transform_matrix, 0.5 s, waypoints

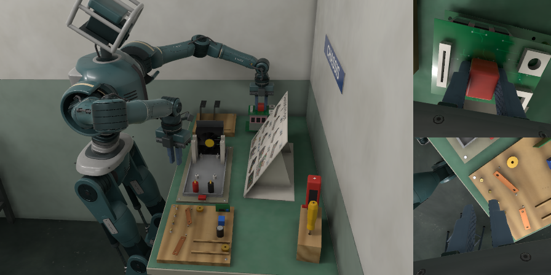R 313 -161 209, 1 0 -100, 97 -24 1, 18. L 527 498 103, -1 -1 -100, 99 12 -1, 30. Base. Camera 731 -1267 995, -23 83 -51, 97 24 -4
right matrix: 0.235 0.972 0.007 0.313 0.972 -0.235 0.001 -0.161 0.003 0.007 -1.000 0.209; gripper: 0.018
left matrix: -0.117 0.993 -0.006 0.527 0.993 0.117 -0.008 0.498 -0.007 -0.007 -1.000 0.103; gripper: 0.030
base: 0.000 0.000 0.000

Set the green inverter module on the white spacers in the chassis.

right matrix: 0.236 0.972 0.009 0.312 0.972 -0.236 0.003 -0.162 0.005 0.008 -1.000 0.209
left matrix: -0.117 0.993 0.004 0.510 0.993 0.117 -0.009 0.458 -0.009 0.003 -1.000 0.286; gripper: 0.000
